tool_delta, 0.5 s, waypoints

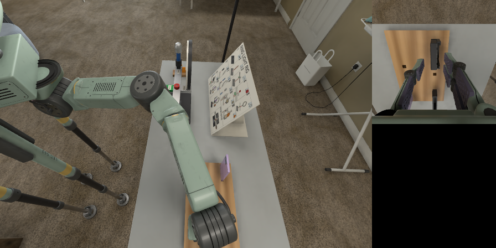R 55 612 6, -1 100 0, -100 -1 4, 40. Base. Camera 1475, 1 84 54, 100 -2 0

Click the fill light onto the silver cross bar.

R500499514501500499500 B500500500
